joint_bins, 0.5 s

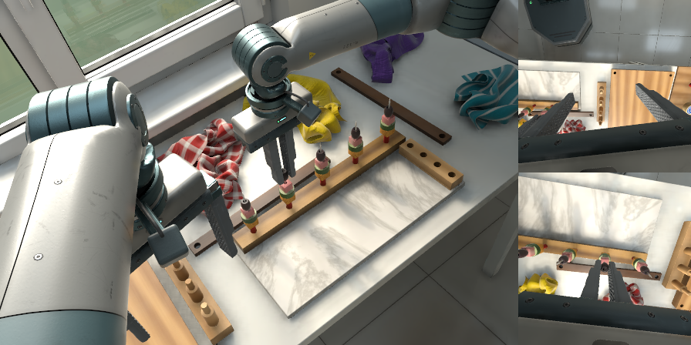R joints 101 5 -90 76 -79 93 -98, 635 63 140, 0 0 -100, 19 98 0, 16. L joints -22 136 35 105 132 -83 36, 507 349 301, 0 0 -100, 0 100 0, 128. Torso joints 576. Camera 219 409 780, 54 -38 -76, -70 -69 -15

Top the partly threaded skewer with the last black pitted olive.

126 129 128 131 126 125 130 61 128 128 128 128 128 128 128 255 128
